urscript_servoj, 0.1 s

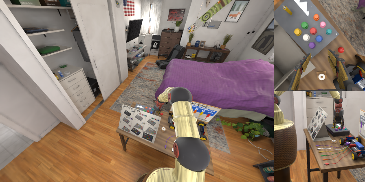R joints 4 38 24 80 8 33 139, 697 -30 115, 8 6 -99, 51 -86 -1, 66. Torso joints 261. Base. Camera 65 191 1021, 76 0 -66, 0 -100 0
servoj([0.0760, 0.6585, 0.4266, 1.3996, 0.1312, 0.5768, 2.4205])
rq_move(128)
set_torso([0.261])
set_base([0.000, 0.000, 0.0000])

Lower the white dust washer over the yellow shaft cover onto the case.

servoj([0.1250, 0.6485, 0.4356, 1.4294, 0.0295, 0.5993, 2.5433])
set_base([0.000, 0.000, -0.0006])
